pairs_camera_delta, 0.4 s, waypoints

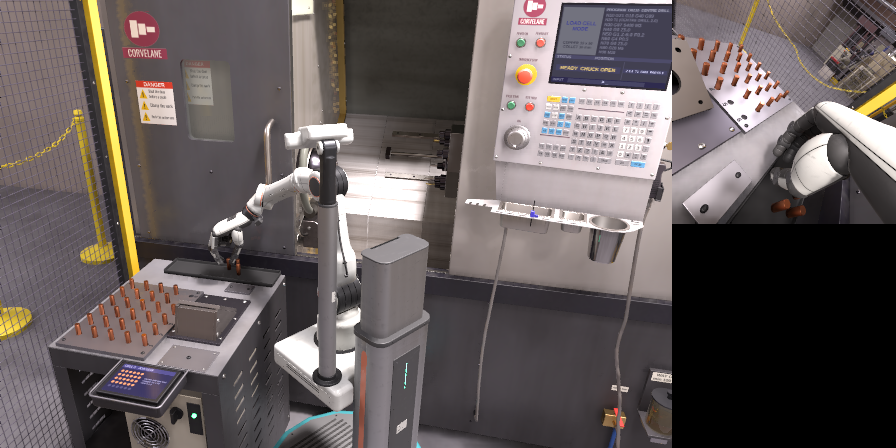R -417 135 1976, -11 92 39, -99 -7 -11, 18, tips 21 47 177, 34 86 178, 9 86 178, -14 57 94, -30 55 84. Base. Camera 1863, 1 -92 -40

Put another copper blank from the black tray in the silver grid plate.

position x=+37 y=-20 z=+59 rotation rx=+0.5 ry=+11.4 rz=+4.8 grip=-1 thumb thumb_x=+0 thumb_y=+0 thumb_z=+0 index index_x=+0 index_y=+0 index_z=+0 middle middle_x=+0 middle_y=+0 middle_z=+0 ring ring_x=+0 ring_y=+0 ring_z=-1 little little_x=+0 little_y=+0 little_z=+0 | base forward=+0 left=+0 turn_left=+0.0
